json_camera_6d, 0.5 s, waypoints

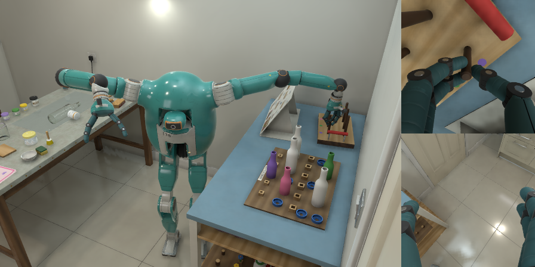R -370 9 1333, 20 93 -30, -97 14 -21, 126, tips 0 -75 146, 12 74 147, -12 74 147. L 718 -62 1903, 1 80 60, -92 24 -30, 3, tips 0 12 145, 12 -9 147, -12 -9 146. Base. Camera 1037, -1 -86 -51
{"right": {"position": [-0.370, 0.009, 1.333], "rotation": [0.158, -0.336, -0.928, -0.967, 0.138, -0.214], "gripper": 0.126, "thumb": [0.000, -0.075, 0.146], "index": [0.012, 0.074, 0.147], "middle": [-0.012, 0.074, 0.147]}, "left": {"position": [0.718, -0.062, 1.903], "rotation": [0.383, 0.548, -0.743, -0.923, 0.237, -0.302], "gripper": 0.003, "thumb": [0.000, 0.012, 0.145], "index": [0.012, -0.009, 0.147], "middle": [-0.012, -0.009, 0.146]}, "base": [0.000, 0.000, 0.000]}

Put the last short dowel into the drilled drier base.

{"right": {"position": [-0.370, 0.009, 1.333], "rotation": [0.158, -0.336, -0.928, -0.967, 0.138, -0.214], "gripper": 0.126, "thumb": [0.000, -0.075, 0.146], "index": [0.012, 0.074, 0.147], "middle": [-0.012, 0.074, 0.147]}, "left": {"position": [0.718, -0.060, 1.904], "rotation": [0.384, 0.548, -0.743, -0.923, 0.237, -0.302], "gripper": 0.013, "thumb": [0.000, 0.017, 0.146], "index": [0.012, -0.014, 0.147], "middle": [-0.012, -0.015, 0.147]}, "base": [0.000, 0.000, 0.000]}
